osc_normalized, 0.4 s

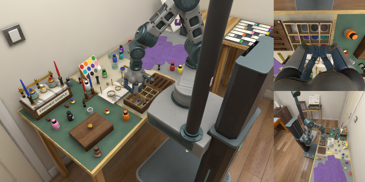R 332 80 852, 10 1 -99, 64 76 7, 2, tips 0 -11 156, 11 0 156, 0 11 156, -11 0 156. Base. Camera -266 662 1595, 53 -53 -67, -73 -68 -3

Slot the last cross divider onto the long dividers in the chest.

[0.001, 0.006, -0.047, -0.005, 0.002, 0.004, 1.00, 0.000, 0.000, 0.000, 0.000, 0.000, -0.001, 0.000, 0.000, 0.000, 0.000, 0.000, 0.000, 0.000, 0.000, 0.000]
